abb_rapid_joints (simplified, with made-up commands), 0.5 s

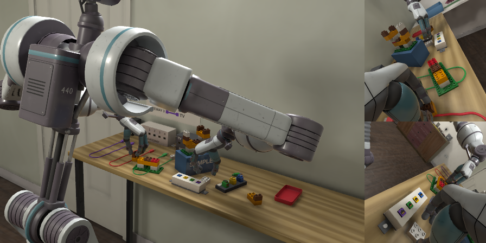R joints 73 54 -83 107 93 -49 -66, 574 -134 848, 21 3 -98, -24 97 -2, 43, tips 21 26 153, 30 90 154, 6 90 154. L joints 42 58 -45 104 87 -56 -44, 569 258 825, -4 -4 -100, -35 94 -2, 15, tips 20 -39 153, 29 -73 155, 6 -75 155. Torso joints 530. Base. Camera -745 -894 1547, 79 53 -31, 57 -82 5
T_ROB_R: MoveAbsJ [73.4,53.9,-82.9,107.0,93.2,-48.5,-66.4], v10, fine, tool0;
T_ROB_R: g_MoveTo 43.3;
T_ROB_R: Set_thumb [21.2,26.0,153.3];
T_ROB_R: Set_index [30.3,89.9,154.5];
T_ROB_R: Set_middle [6.1,89.6,154.0];
T_ROB_L: MoveAbsJ [41.6,58.1,-44.7,103.6,87.0,-55.9,-44.3], v10, fine, tool0;
T_ROB_L: g_MoveTo 14.6;
T_ROB_L: Set_thumb [20.1,-39.1,153.4];
T_ROB_L: Set_index [29.3,-73.4,154.8];
T_ROB_L: Set_middle [6.2,-74.8,154.7];
Set_torso [529.5];
Set_base [0.0,0.0,0.0];

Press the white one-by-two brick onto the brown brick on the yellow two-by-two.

T_ROB_R: MoveAbsJ [73.4,53.9,-82.9,106.9,93.2,-48.5,-66.4], v10, fine, tool0;
T_ROB_R: g_MoveTo 44.1;
T_ROB_R: Set_thumb [21.4,25.6,153.3];
T_ROB_R: Set_index [30.3,90.1,154.5];
T_ROB_R: Set_middle [6.1,89.5,154.1];
T_ROB_L: MoveAbsJ [42.9,57.8,-43.7,106.3,85.9,-55.4,-48.3], v80, fine, tool0;
T_ROB_L: g_MoveTo 30.7;
T_ROB_L: Set_thumb [21.0,-31.7,153.4];
T_ROB_L: Set_index [29.3,-83.3,154.8];
T_ROB_L: Set_middle [6.2,-82.8,154.7];
Set_base [0.2,0.1,0.0];
